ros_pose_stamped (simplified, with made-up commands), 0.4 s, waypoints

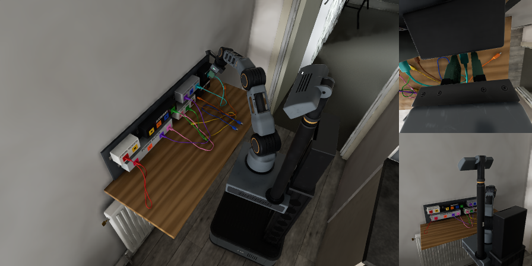R 506 -423 1080, 42 -7 -91, -16 -99 0, 24. Base. Camera 34 859 2099, 26 -59 -76, -92 -40 0
pose: {position: {x: 0.5063, y: -0.4226, z: 1.0797}, orientation: {x: 0.973, y: -0.078, z: 0.217, w: 0.016}}
gripper: {position: 0.0245}
base: {forward: 0.0000, left: 0.0000, turn_left: 0.000}

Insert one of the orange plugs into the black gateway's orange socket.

pose: {position: {x: 0.4995, y: -0.4209, z: 1.0978}, orientation: {x: 0.973, y: -0.073, z: 0.217, w: 0.015}}
gripper: {position: 0.0295}
